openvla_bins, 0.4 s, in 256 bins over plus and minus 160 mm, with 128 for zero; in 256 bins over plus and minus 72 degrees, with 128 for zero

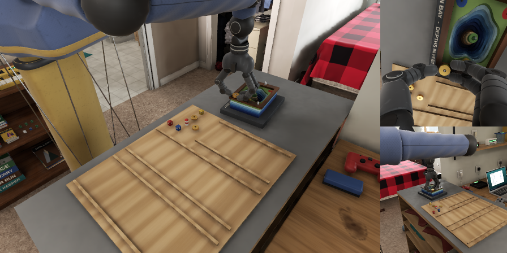R 171 -115 928, 4 77 63, 88 27 -39, 24, tips 0 -24 159, 15 23 160, -15 22 160. Camera 1438, -4 -78 -63

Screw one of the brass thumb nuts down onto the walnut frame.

128 128 127 125 78 87 39 128 128 128 128 128 128 128 128 128
